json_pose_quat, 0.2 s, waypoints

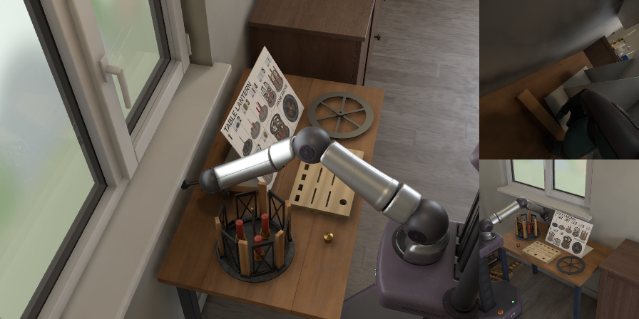R 677 -190 23, -17 -12 -98, 28 -96 7, 22, tips 15 21 124, 15 72 125, 7 44 74, -10 40 66, -21 39 59. Base. Camera 208 955 1631, 22 -60 -77, -96 -28 -5
{"arm": {"position": [0.677, -0.190, 0.023], "rotation": [0.050, 0.985, 0.135, -0.096], "gripper": 0.022, "thumb": [0.015, 0.021, 0.124], "index": [0.015, 0.072, 0.125], "middle": [0.007, 0.044, 0.074], "ring": [-0.010, 0.040, 0.066], "little": [-0.021, 0.039, 0.059]}, "base": [0.000, 0.000, 0.000]}

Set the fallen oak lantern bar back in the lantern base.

{"arm": {"position": [0.681, -0.192, 0.016], "rotation": [0.045, 0.991, 0.113, -0.064]}}
